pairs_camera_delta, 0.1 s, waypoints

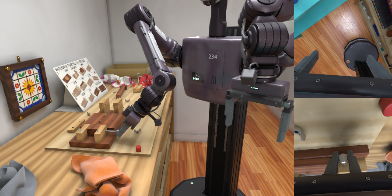R -109 141 857, -61 71 36, -16 32 -93, 21. L 258 73 505, 4 95 32, -69 -21 70, 110. Base. Camera 1279, -4 -95 -32

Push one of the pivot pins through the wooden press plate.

R: position x=-26 y=-2 z=+4 rotation rx=-0.2 ry=+0.1 rz=+0.3 grip=-21 | L: position x=+0 y=+0 z=+0 rotation rx=-0.1 ry=+0.0 rz=+0.0 | base forward=+0 left=+0 turn_left=+0.0
